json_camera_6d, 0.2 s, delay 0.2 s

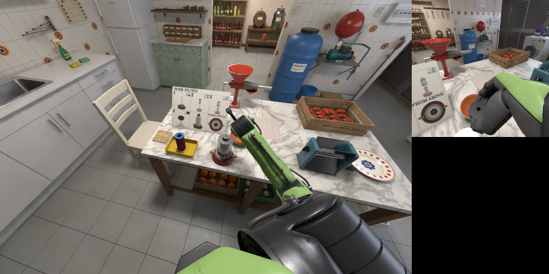R 159 -49 736, -29 21 93, 86 -38 35, 35, tips 15 22 124, 24 72 125, 6 72 125, -10 43 55. Base. Camera 1566, 0 -68 -74
{"arm": {"position": [0.159, -0.049, 0.736], "rotation": [-0.426, -0.902, 0.072, 0.857, -0.377, 0.351], "gripper": 0.035, "thumb": [0.015, 0.022, 0.124], "index": [0.024, 0.072, 0.125], "middle": [0.006, 0.072, 0.125], "ring": [-0.010, 0.043, 0.055]}, "base": [0.000, 0.000, 0.000]}

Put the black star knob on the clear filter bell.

{"arm": {"position": [0.114, -0.038, 0.738], "rotation": [-0.529, -0.849, 0.020, 0.765, -0.467, 0.443], "gripper": 0.021, "thumb": [0.017, 0.039, 0.120], "index": [0.022, 0.063, 0.123], "middle": [0.006, 0.065, 0.123], "ring": [-0.010, 0.043, 0.056]}, "base": [0.000, 0.000, 0.000]}
